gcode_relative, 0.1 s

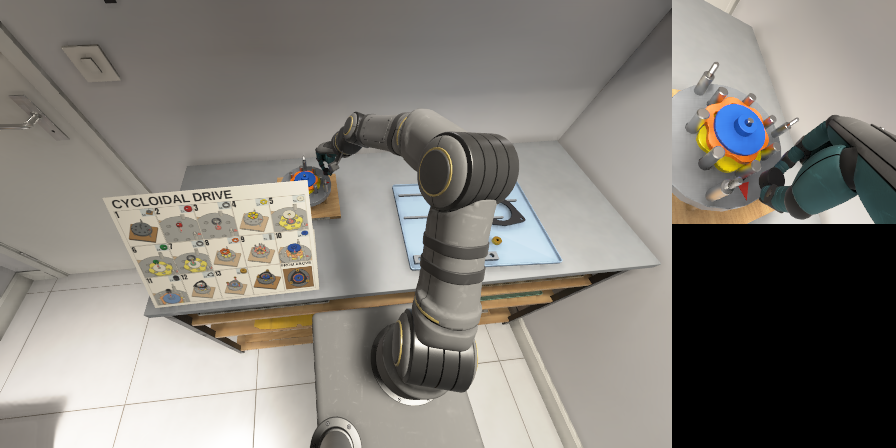R 568 120 132, 0 0 -100, 79 61 0, 6, tips 12 27 104, 13 53 105, 5 38 53. Base. Head -6 57. Camera 10 151 691, 55 -6 -83, -10 -99 0

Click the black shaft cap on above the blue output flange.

G91 G1 X0.7 Y11.6 Z2.1 A0.0 B0.0 C2.5 S0.0
